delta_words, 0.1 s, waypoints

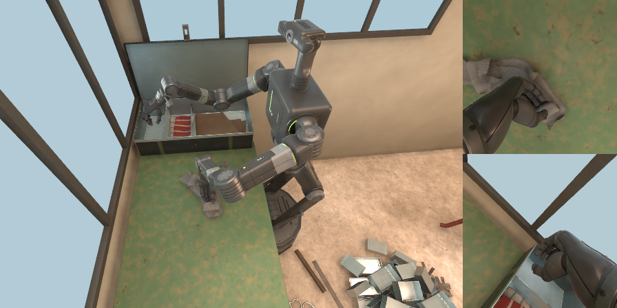R -396 869 935, -7 100 -2, -95 -7 -30, 17, tips 15 31 124, 21 63 125, 4 63 125, -13 63 122, -27 65 110. L -93 1101 611, 17 61 -77, 13 -79 -60, 17, tips 15 -31 124, 22 -64 125, 4 -62 125, -12 -61 121, -28 -63 109. Base. Camera 1933, 0 77 64, 100 0 0

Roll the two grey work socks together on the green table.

R right 0 tipaway 0 close 1t500499500i500500500m500501500r500500500l499499500 L right 0 tipaway 0 open 2t500501500i500500500m500498501r500498500l501497500 B500500501
